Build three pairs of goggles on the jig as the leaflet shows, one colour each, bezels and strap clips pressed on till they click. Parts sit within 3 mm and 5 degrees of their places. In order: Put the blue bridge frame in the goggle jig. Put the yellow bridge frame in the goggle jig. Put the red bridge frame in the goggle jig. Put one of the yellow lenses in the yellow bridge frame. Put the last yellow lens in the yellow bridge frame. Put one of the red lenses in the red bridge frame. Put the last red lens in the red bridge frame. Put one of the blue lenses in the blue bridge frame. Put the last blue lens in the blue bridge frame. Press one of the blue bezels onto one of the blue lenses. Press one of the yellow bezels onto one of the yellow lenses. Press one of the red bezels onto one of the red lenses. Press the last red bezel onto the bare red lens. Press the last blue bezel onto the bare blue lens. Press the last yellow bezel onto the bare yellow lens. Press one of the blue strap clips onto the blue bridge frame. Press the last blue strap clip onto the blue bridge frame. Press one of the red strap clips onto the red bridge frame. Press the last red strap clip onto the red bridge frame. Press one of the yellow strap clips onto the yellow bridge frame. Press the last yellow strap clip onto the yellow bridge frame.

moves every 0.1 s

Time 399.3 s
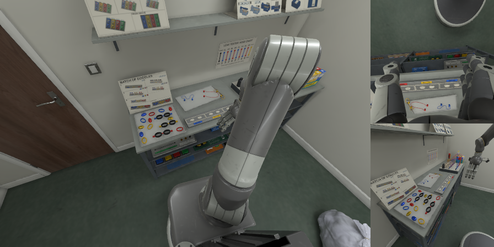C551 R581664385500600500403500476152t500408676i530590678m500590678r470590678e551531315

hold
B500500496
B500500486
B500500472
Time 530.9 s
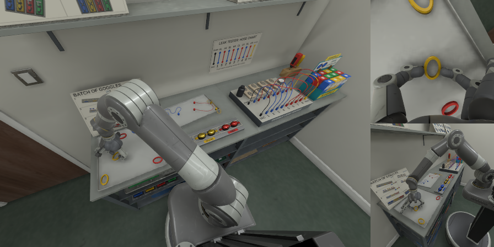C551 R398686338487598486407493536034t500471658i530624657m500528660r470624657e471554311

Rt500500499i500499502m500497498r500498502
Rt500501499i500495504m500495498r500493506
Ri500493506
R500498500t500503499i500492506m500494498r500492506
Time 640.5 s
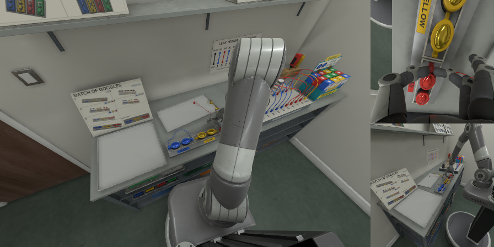C551 R564678387496600506442493581008t500482658i530595676m500513660r470595676e542534323

R499511500
R500510500
R500509500
R500505500
R500501500
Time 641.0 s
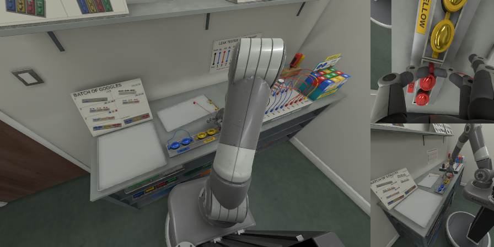C551 R564678386496600506442493581008t500482657i530595676m500513659r470595676e542534323

R500497500
R500495500
hold
R500498500
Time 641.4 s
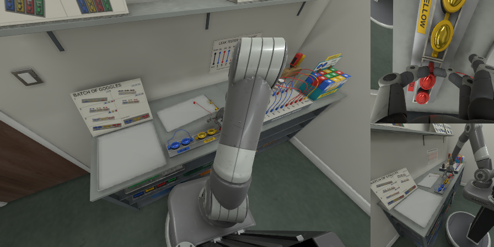C551 R564677386496600506442493581007t500482658i530595676m500513660r470595676e542533322

hold
hold
R499501500t500506497m500491495r500499500
R499503500t500502499m500497498r500499500
R500502500t500499500m500501500r500501500
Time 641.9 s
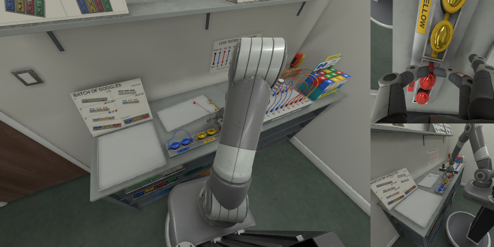C551 R564677386496600505442493581007t500482658i530595676m500512660r470594676e542534322

Rt500498500m500502500r500501500
Rt500496500m500504500
R499498501t500493500i500511494m500509500r500511495
R497490506t500495500i500519489r500519489
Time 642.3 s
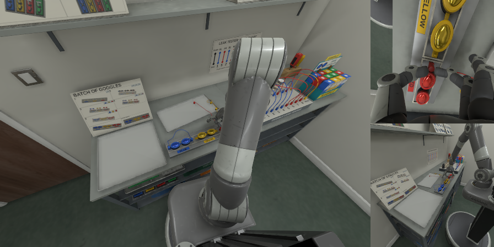C551 R564677386496600506442493581015t500479658i530597675m500517660r470598675e542534322

R493482512t500497500i500520488r500520488
R485485525500501500500i500518488m500502500r500516489
R478493538500502500500i500511492r500512491e484511517
R474498545i500508494e483516523
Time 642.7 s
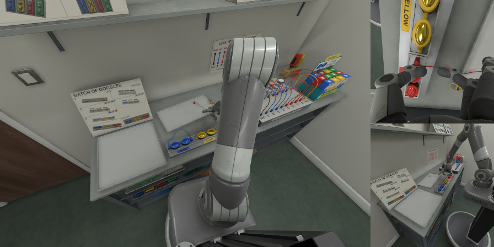C551 R557671397496600506443493582023t500476658i530620661m500522660r470620661e537535325

R474499545500502500500t500501500i500504496r500504496
R475499544r500502498
R475500544500502500500i500501499
R474500544
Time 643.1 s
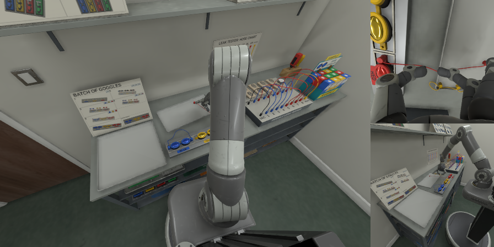C551 R546670417496600505446494584022t500476658i530624657m500522660r470624658e531544336

R474500544501501500500
R475501544502502500500
R474501545501502500500
R474502545501502500500
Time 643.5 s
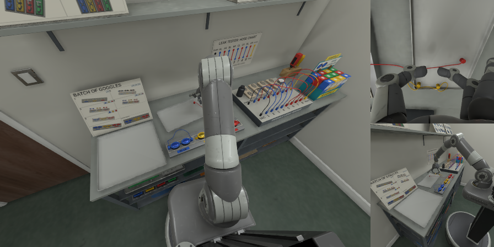C551 R534671437497600505448494585022t500476658i530624657m500522660r470624657e526556347

R475504543
R477506540501501500500
R480509535501502500500
R487513523
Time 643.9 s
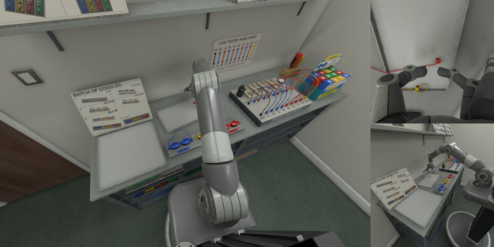C551 R523673455497600505450494586022t500476658i530624657m500522660r470624657e522574357

R494513512
R499507505
R501502501501501501500
hold
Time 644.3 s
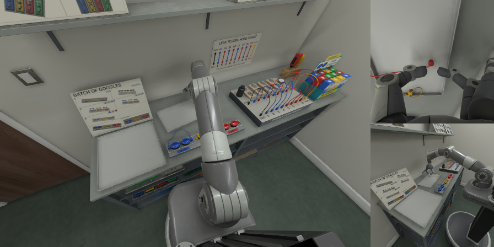C551 R521677458497600505451494587022t500476658i530624657m500522660r470624657e522580360

hold
R500507500
R500513500500499500500
R500514500
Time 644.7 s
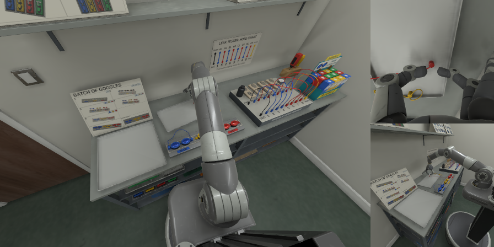C551 R522680458496600506451493587022t500476658i530624657m500522660r470624657e522581360

R500511500
R500509500
R501506500
R501503500
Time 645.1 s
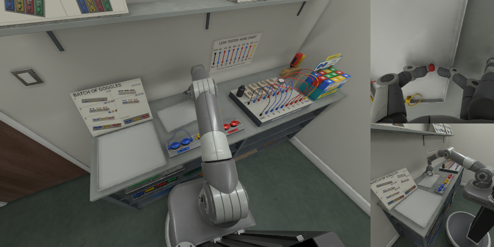C551 R522684458496600506450493587022t500476658i530624657m500522660r470624657e522583361

hold
hold
hold
R500500500t500505500m500495500
hold
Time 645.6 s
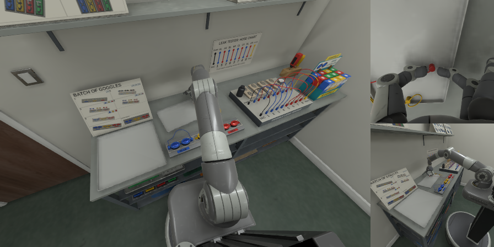C551 R522684458496600506450493587018t500478658i530624657m500520660r470624657e522583361

Rm500495500
Rt500504500m500494500
Rt500503500m500495500
Rt500503500m500494500
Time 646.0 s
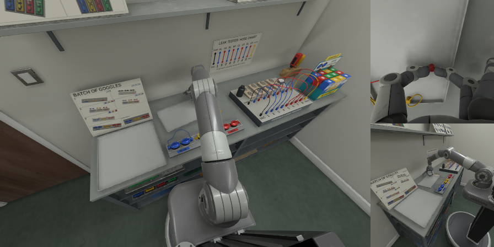C551 R522684458496600506450493587008t500482658i530624657m500514661r470624657e522583361

Rt500504500m500494500
Rt500500499m500497498
Rt500502497i500496503m500495496r500496503
Rt500504496i500493506m500492494r500493506
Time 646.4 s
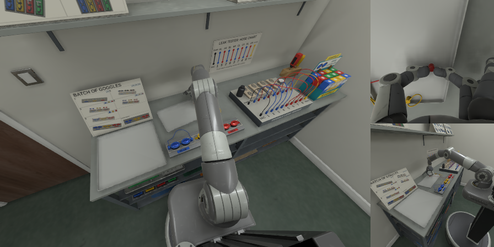C551 R522684458496600506450493587007t500482658i530622659m500513660r470622659e522583361

R500499500i500492506r500492506
R500495500t500506497i500492506m500492496r500492506
R500491500i500492506r500492506
R500488499i500492505r500492505
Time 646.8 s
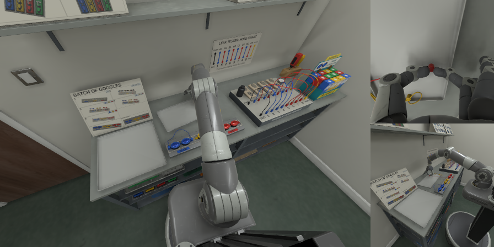C551 R522682458496600506450493587007t500482658i530613666m500513660r470613666e523582361

R500486500i500492505r500492505
R500486500i500492505r500492505
R500489500i500492505r500492505
Ri500492505r500492505
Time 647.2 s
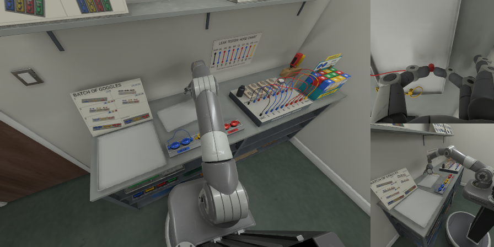C551 R522676458496600506450493587007t500482658i530603672m500513660r470603672e523579360

R500499500i500492504r500491504
hold
hold
R507492495i500497501r500498501
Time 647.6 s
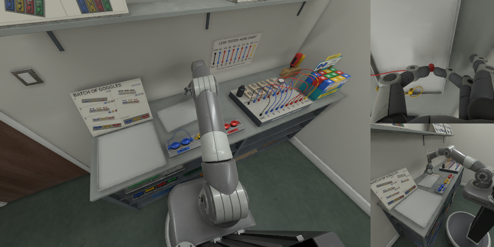C551 R522676458496600506450493587007t500482658i530596675m500513660r470595676e523579359

R515485489500501500500
R527485480
R536492473500501500500
R540496470500502500500e512470484
